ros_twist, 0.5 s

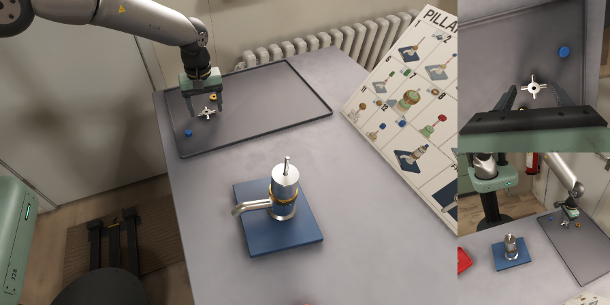R 603 310 30, 0 0 -100, -99 12 0, 73. Base. Camera 527 -292 530, 13 63 -76, 95 -31 -9

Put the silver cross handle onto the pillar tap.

twist: {linear: {x: 0.000, y: 0.000, z: -0.016}, angular: {x: 0.00, y: 0.00, z: 0.00}}
gripper: {position: 0.073}
cmd_vel: {linear: {x: 0.000, y: 0.000}, angular: {z: 0.000}}
